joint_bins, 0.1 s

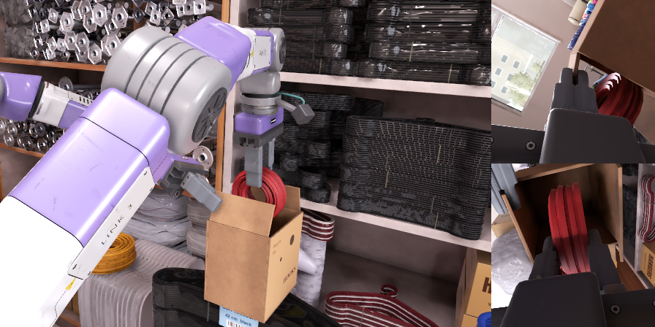R joints -7 38 8 53 -26 86 -76, 575 -166 1063, 14 1 -99, 99 -1 14, 31. L joints -1 48 19 76 39 61 97, 517 -110 1014, -13 -91 -40, 95 0 -31, 4. Torso joints 124. Camera -37 -465 1264, 85 46 -25, 49 -87 6

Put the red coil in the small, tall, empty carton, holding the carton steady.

130 131 127 132 128 125 128 1 128 128 128 128 128 128 128 15 128
